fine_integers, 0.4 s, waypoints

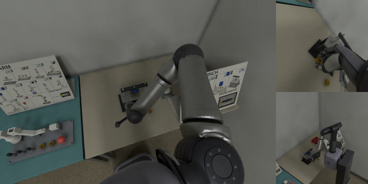R 391 -95 85, 0 0 -100, 99 -12 0, 17, tips 12 25 103, 20 53 105, 5 55 105, -8 36 47. Base. Head -24 57. Camera 114 -30 743, 49 -22 -84, -41 -91 0
39114,-9492,8460,-23471,-20864,31,1696,1235,2450,10346,2029,5305,10487,480,5508,10495,-829,3581,4698,0,0,0,-4189,10017

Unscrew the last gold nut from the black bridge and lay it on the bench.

38819,-9430,1627,-23609,-20753,-16,215,1451,4144,9748,1861,4576,10220,498,4631,10138,-827,3585,4691,-15,-6,0,-4186,9993
